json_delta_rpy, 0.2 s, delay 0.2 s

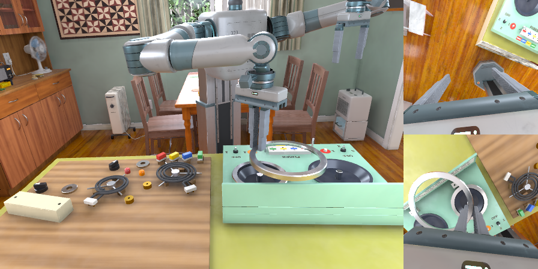R 635 -319 174, -1 -1 -100, -95 -30 1, 16. L 459 262 329, 0 0 -100, 0 -100 0, 128. Base. Camera 1165 -752 507, -82 40 -40, 46 89 -5

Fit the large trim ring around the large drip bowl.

{"right": {"position": {"x": 13.2, "y": 44.7, "z": -10.9}, "rotation": {"roll": -0.2, "pitch": -0.2, "yaw": 5.9}, "grip": 0.00}, "left": {"position": {"x": -0.1, "y": 0.3, "z": 0.0}}}
